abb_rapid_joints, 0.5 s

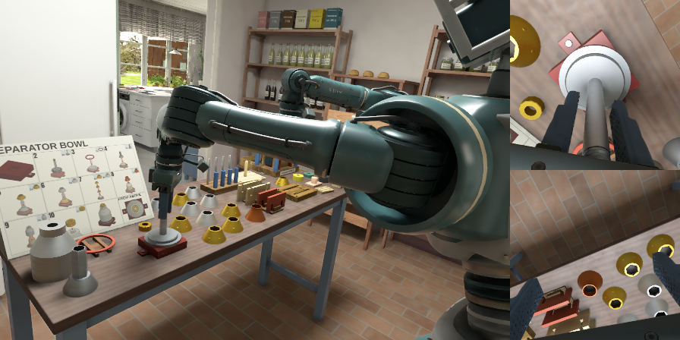R joints 98 10 -85 79 -84 98 -110, 477 11 256, 0 0 -100, 0 100 0, 110. L joints 96 34 -116 60 -77 73 -106, 594 305 104, 2 5 -100, -77 64 2, 32. Torso joints 350. Base. Camera -149 640 470, 74 -62 -28, -62 -78 10
T_ROB_R: MoveAbsJ [98.0,9.5,-84.9,78.6,-83.5,97.8,-110.0], vmax, fine, tool0;
T_ROB_R: g_MoveTo 110.0;
T_ROB_L: MoveAbsJ [95.8,33.8,-116.0,59.7,-76.8,73.3,-106.3], vmax, fine, tool0;
T_ROB_L: g_MoveTo 32.1;
Set_torso [349.5];
Set_base [0.0,0.0,0.0];

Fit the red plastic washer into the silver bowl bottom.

T_ROB_R: MoveAbsJ [98.1,9.6,-84.8,78.7,-83.5,97.8,-110.0], vmax, fine, tool0;
T_ROB_L: MoveAbsJ [98.2,34.4,-115.4,60.7,-76.5,75.9,-106.1], vmax, fine, tool0;
